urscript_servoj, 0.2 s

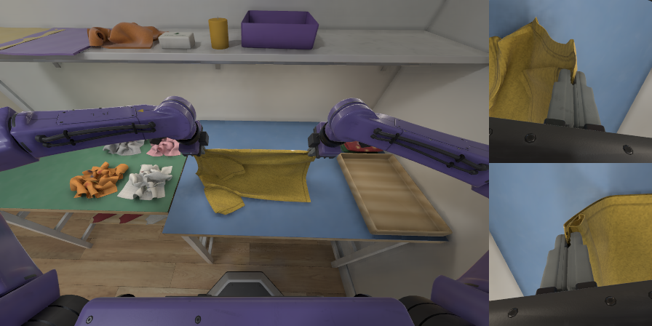R joints 118 63 73 119 -68 -93 -4, 516 -235 152, 42 -1 -91, -91 2 -42, 4. L joints 130 44 60 115 -65 -80 0, 524 152 152, 42 0 -91, 91 -1 42, 4. Torso joints 604. Base. Head 0 50. Camera 127 0 556, 64 0 -77, 0 -100 0
servoj([2.0678, 1.0909, 1.2692, 2.0810, -1.1872, -1.6147, -0.0710]) # right
rq_move(244) # right
servoj([2.2637, 0.7709, 1.0517, 2.0061, -1.1345, -1.4035, -0.0043]) # left
rq_move(244) # left
set_torso([0.604])
set_base([0.000, 0.000, 0.0000])
set_head([-0.0002, 0.8734])

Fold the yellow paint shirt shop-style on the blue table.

servoj([1.9960, 1.0407, 1.2482, 1.9956, -1.2787, -1.5208, -0.1261]) # right
rq_move(239) # right
servoj([2.1778, 0.7268, 1.0370, 1.9204, -1.2174, -1.3318, -0.0446]) # left
rq_move(255) # left
set_base([0.000, 0.000, -0.0003])
